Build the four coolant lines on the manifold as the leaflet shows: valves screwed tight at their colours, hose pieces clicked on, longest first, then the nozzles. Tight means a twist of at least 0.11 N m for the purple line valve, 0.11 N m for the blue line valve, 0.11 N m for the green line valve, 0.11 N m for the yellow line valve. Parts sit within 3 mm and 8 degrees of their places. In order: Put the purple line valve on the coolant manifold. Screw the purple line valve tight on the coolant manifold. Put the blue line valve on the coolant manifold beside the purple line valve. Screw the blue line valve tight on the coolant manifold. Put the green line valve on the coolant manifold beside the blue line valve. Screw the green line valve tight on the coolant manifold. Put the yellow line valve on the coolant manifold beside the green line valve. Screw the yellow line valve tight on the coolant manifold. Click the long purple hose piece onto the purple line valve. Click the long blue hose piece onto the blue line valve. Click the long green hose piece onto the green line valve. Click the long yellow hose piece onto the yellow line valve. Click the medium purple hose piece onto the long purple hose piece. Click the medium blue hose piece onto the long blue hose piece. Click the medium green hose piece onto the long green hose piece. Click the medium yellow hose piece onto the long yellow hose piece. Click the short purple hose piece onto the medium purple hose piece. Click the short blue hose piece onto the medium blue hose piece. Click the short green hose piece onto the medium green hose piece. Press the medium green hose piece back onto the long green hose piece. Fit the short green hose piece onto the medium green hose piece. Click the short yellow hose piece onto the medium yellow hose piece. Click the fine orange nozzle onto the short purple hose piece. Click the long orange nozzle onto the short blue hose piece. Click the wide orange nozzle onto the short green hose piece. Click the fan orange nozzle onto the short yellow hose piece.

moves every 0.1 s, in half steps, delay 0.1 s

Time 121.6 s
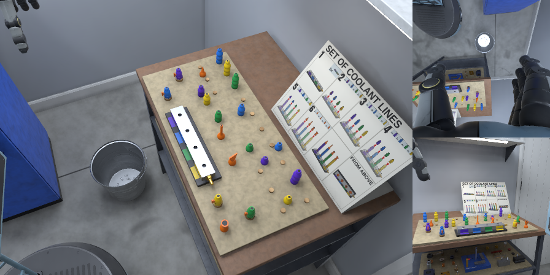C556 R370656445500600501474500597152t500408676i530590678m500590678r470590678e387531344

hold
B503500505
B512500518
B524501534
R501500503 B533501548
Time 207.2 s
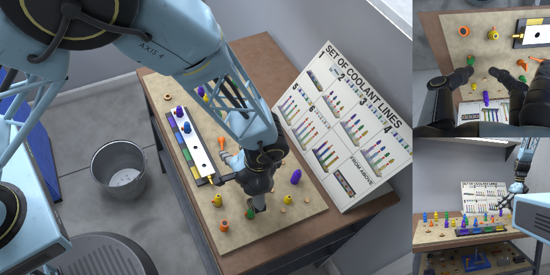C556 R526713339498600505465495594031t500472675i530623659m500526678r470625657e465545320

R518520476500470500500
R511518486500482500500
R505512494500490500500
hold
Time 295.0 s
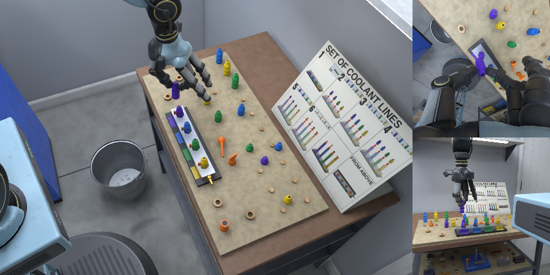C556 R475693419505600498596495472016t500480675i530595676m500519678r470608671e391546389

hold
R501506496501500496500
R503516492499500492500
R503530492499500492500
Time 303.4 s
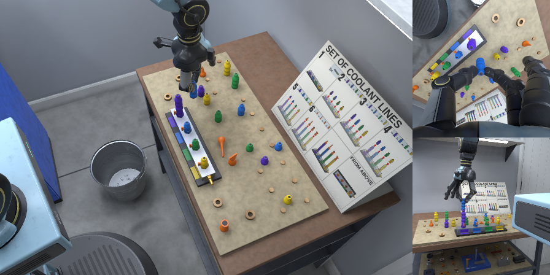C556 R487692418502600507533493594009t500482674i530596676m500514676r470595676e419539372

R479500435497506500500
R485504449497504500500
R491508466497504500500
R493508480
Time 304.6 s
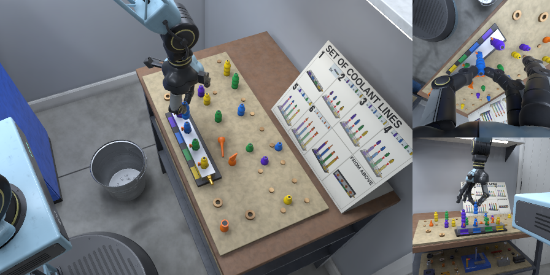C556 R483695402502600504538495592009t500482674i530596676m500514676r470595676e418534365

R503536500
R501530498
R501524498
R500518500
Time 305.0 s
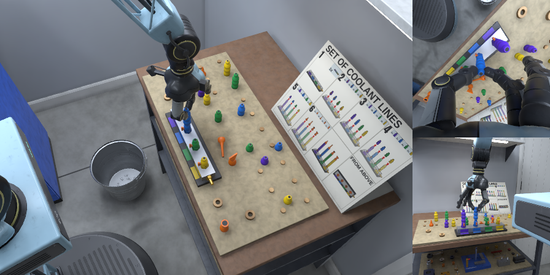C556 R483703402502600504538495593009t500482674i530596676m500514676r470595676e423537368

R500516500
R500516500
R500520500
R500526500t500524488i500499500m500464479
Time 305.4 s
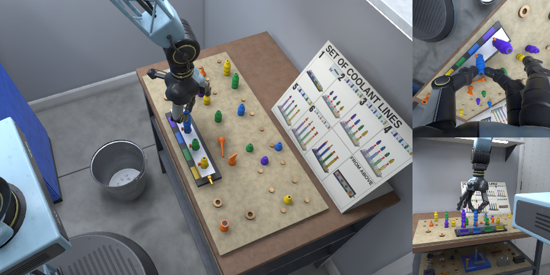C556 R483705402502600505538495592009t500482674i530596676m500515676r470595676e425539370

R500526500
hold
R502516501t500520491i500501500m500468484
R500506500t500517494i500503499m500473488r500502499
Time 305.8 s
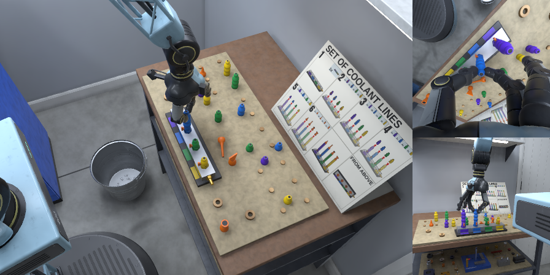C556 R483705402502600505538495592009t500482673i530594676m500515675r470595676e425539370

R500500500t500516494i500504498m500475489r500504498
R500494500i500504498m500474488r500505498
Rt500518493i500504498m500473487r500504498
Rt500519492m500472486
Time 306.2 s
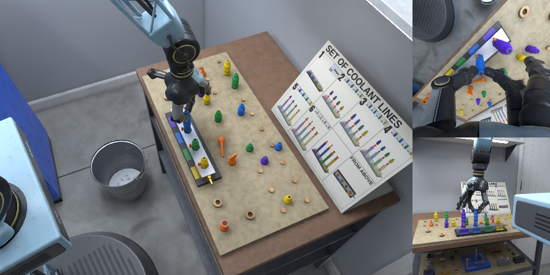C556 R483705402502600504538495593010t500481674i530599674m500514676r470599674e424539369

Rm500471485
Rt500520491i500499500m500470484
Rt500515494i500499500m500476489
Rt500505498i500501500m500492497
Rt500499500i500501500m500501500
hold
R500496500t500499500
R502488501m500500499
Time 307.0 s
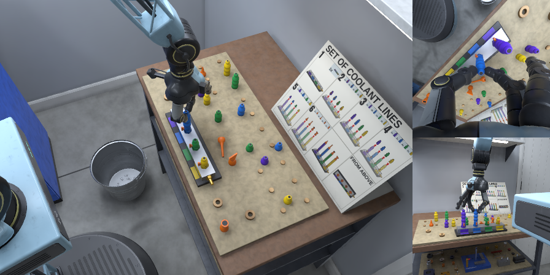C556 R483704402502600504538495592013t500480675i530601674m500517677r470600673e424538369

R503476502500498500500t500497500m500502500
R511462516500488500500t500493500i500508495m500508500r500508496e482492494
R525456533500476500500t500492500i500515490m500508501r500516491
R543464559500460500500t500495500i500516489m500507501r500518488
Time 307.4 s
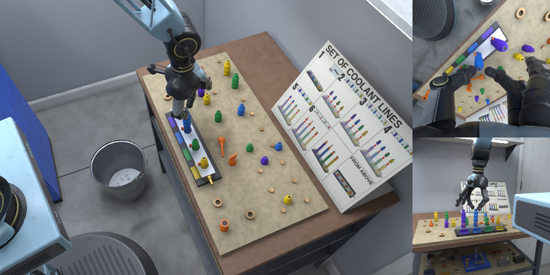C556 R485698405502600505532495595022t500475675i530605671m500521677r470605671e421537367

R561478579500446500500t500498501i500513491r500513490
R571496592500436500500i500509493m500502501r500509493
R573510596502434501500i500507495r500506495
R573520596503434500500e570564539
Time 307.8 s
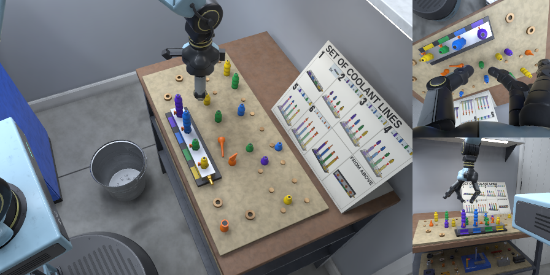C556 R496694420500600504496496600031t500471676i530620661m500526678r470621660e429542371

R572526595503434500500i500503498e569570541
R567534594503436500500r500501499e570578539
R566540589503440500500e570582537
R560544577504446498500e561580532
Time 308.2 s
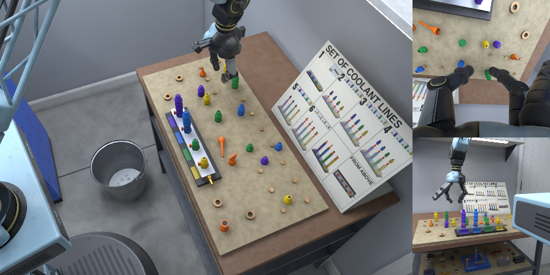C556 R512700441496600503449495586031t500471676i530624657m500526678r470624657e445558380

R549544566504456498500
R536542549503466500500
R526540536503476500500
R515532521504486498500
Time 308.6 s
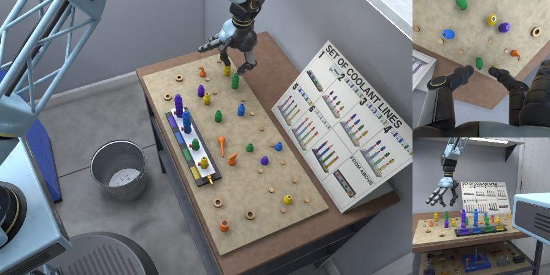C556 R523709455495600502422494563031t500471676i530623658m500526678r470625657e456575387

R507524510502494497500
hold
R500504500
hold
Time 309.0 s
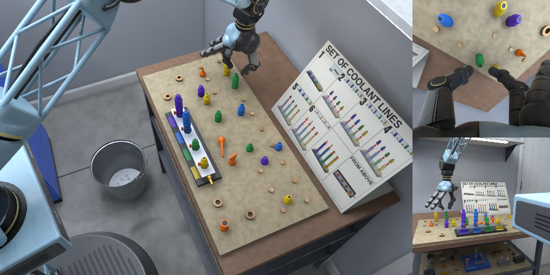C556 R525714458495600503418495557031t500471676i530623658m500526678r470625657e459580389

hold
R500508497
R499518494
R499530494
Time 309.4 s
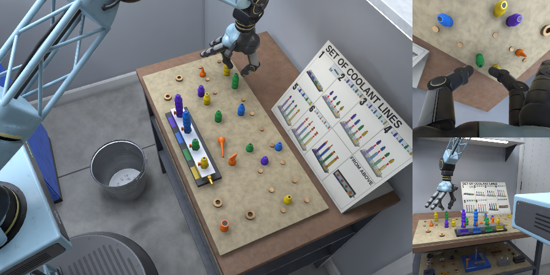C556 R525715458496600503418495557031t500471676i530623658m500526678r470625657e459580389

R500536497
R500530500
R500520500
R500510500
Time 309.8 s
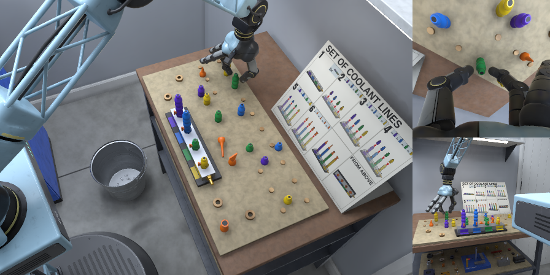C556 R525722457496600503418495557031t500471676i530623658m500526678r470625657e461584390

hold
hold
hold
Rt500504500m500496500
Rt500507500m500493500
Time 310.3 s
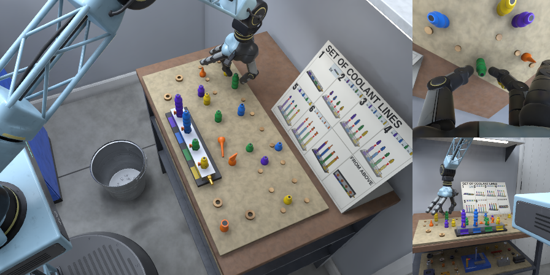C556 R525723457496600503418495557031t500472676i530623658m500526678r470625657e461585390

Rt500510500m500490500
Rt500502500m500498500
Rt500508497i500499500m500487495r500497503
Rt500518492i500496503m500471486r500493506
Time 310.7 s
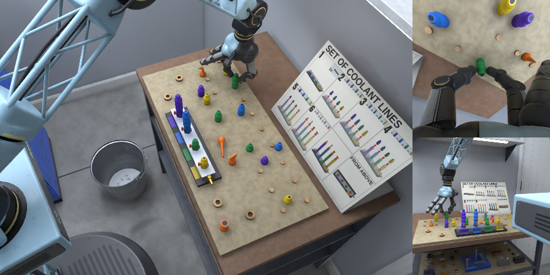C556 R525723457496600503418495557020t500477676i530623658m500521679r470625657e461585390

Rt500528486i500494505m500459476r500493506
Ri500494505m500460477r500492506
R500492500i500495504m500461479r500492506
R498486499t500521491m500470486r500492506
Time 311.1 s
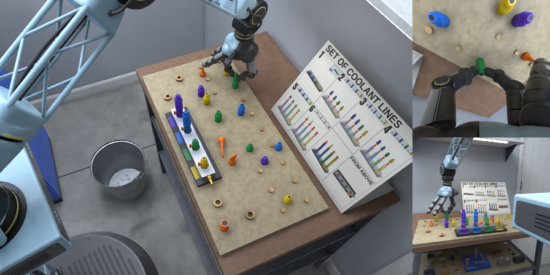C556 R525722457496600503418495557009t500482674i530613667m500514675r470616664e461584390

R498470493500502500500i500497502m500469485r500492505
R492448484500508500500t500522490m500468483r500492505
R482434464500518500500
R469432440499528502500t500524489i500498501m500466481r500493504e459418468
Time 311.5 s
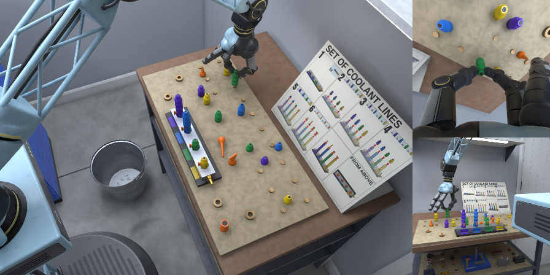C556 R524714455496600504421495561009t500482674i530610669m500514676r470606671e459579388

R460434419499538502500e450410460
R454442407499544502500t500525488i500496502m500464480r500495502e447408454
R452452400499548502500i500495503r500496502e447414451
R452460397499550502500i500495503r500496502e446422452
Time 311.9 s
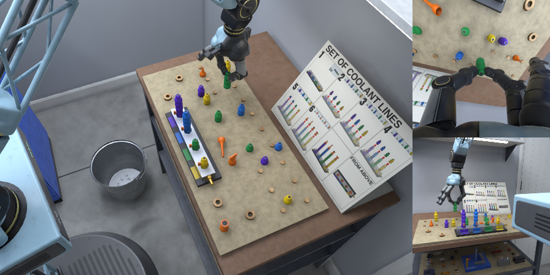C556 R515701437497600505442494581009t500482674i530606671m500515676r470599674e449560379

R448468395499550502500i500495503r500496502e443430453
R447472394499552502500
R448476395498552503500
R450480396498550503500
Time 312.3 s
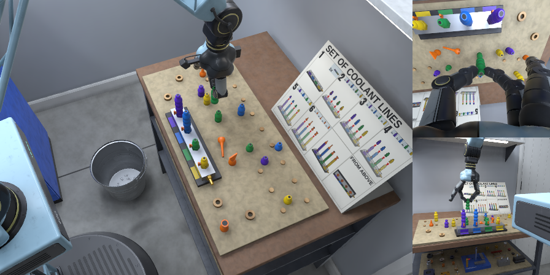C556 R503694414500600507478493597009t500482674i530601674m500515676r470595676e437543367

R451486404499546502500
R456490415497542500500
R466496428496534502500
R473502443498528503500
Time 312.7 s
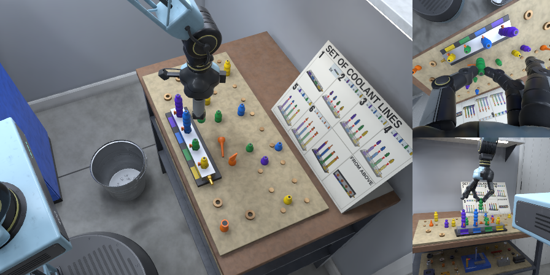C556 R493691394501600507512493599009t500482674i530601674m500515676r470595676e427533357

R481506459499520502500
R486508475498512499500e490498503
R492508487497506500500e494502508
Re498502506
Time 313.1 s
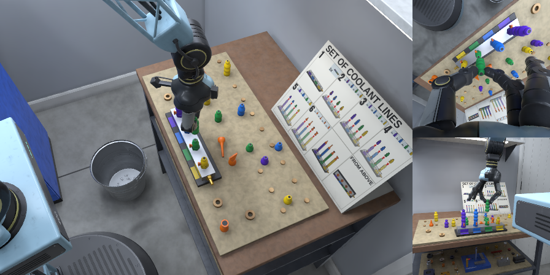C556 R489692386502600506525494597009t500482674i530601674m500515676r470595676e424530354

R501502498
hold
hold
hold
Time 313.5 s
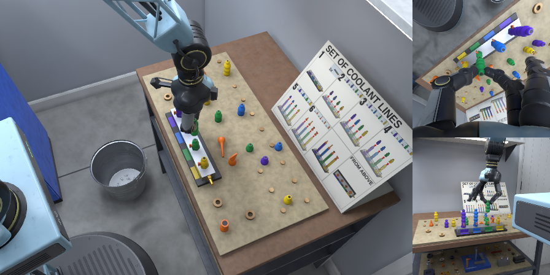C556 R489693386501600505525495597009t500482674i530601674m500515676r470595676e424531355

R501506498
R501514498
R503528500
R503536500
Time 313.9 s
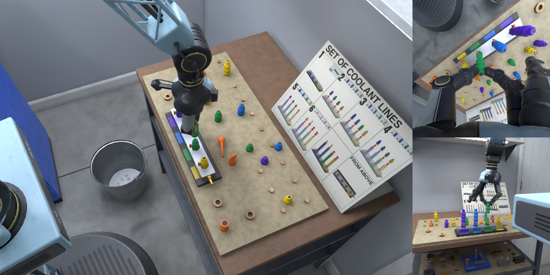C556 R489695386501600505525495597009t500482674i530601674m500515676r470595676e425532355

R501536498
R501528498
R501522498
R500518500
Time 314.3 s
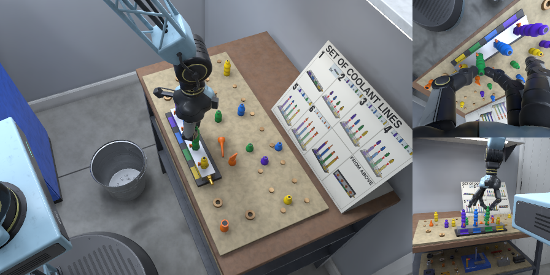C556 R490702386501600505525495597009t500482674i530601674m500515676r470595676e430535359

R500516500
R500516500
R498518499
R500524500
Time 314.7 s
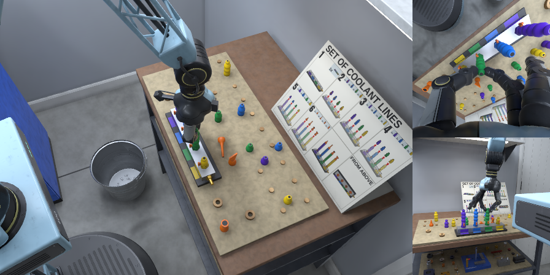C556 R490705386501600505525494597009t500482674i530601674m500515676r470595676e432537360

R500524500
R500522500500500500500
R500514500
R500506500
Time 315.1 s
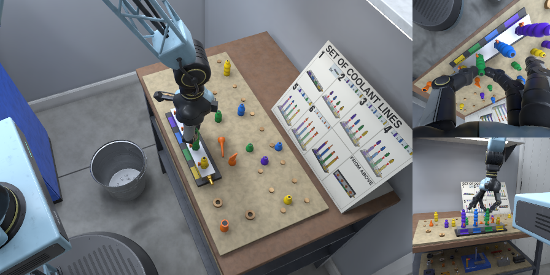C556 R490705386502600506525494597009t500483674i530601674m500515676r470595676e433537360

R500500500
R501494498
R501494498
R501494498
hold
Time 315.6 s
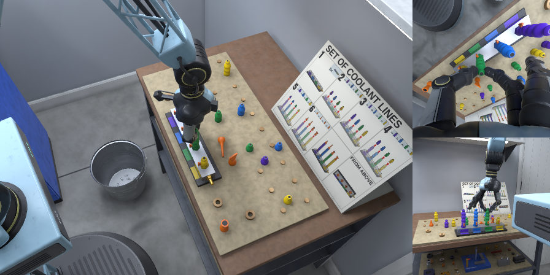C556 R489705386501600505525495597009t500482674i530601674m500515676r470595676e432536359

hold
Rt500513495m500480491
R501496498t500499500m500499500
Rm500501500
R501494498
R502486501t500500499m500500499
R502476504t500499500
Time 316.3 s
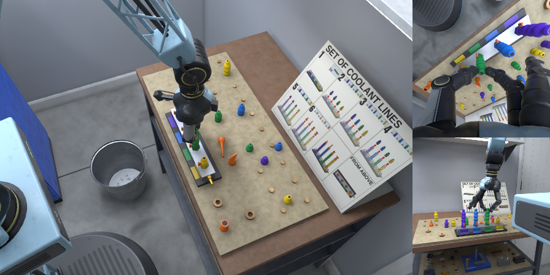C556 R490704386501600505525494597014t500480675i530601674m500518677r470595676e431536359

R506464519500498500500t500495500i500502499m500504500r500502499e473490500
R512458538t500492501i500512492m500507501r500515492e471492509
R520460567500494500500i500518488m500508501r500522487e482502521
R528468590500492500500i500517487r500521486
